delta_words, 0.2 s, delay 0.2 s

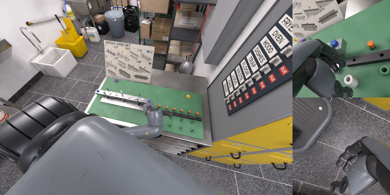R 272 918 -273, -40 62 -67, 31 78 54, 32, tips 17 23 124, 26 71 125, 6 71 124, -15 71 121. L 28 665 300, 0 100 0, 26 0 -96, 43, tips 16 -17 124, 26 -76 124, 6 -77 124, -13 -41 66. Base. Head 31 57. Camera 1619, 0 84 54, 100 0 0

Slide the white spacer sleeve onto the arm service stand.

R right 0 close 1t500500500i500500499m500499500r500500500 L left 1 down 32 away 3 close 30t500484500i499516500m500516500r500500499
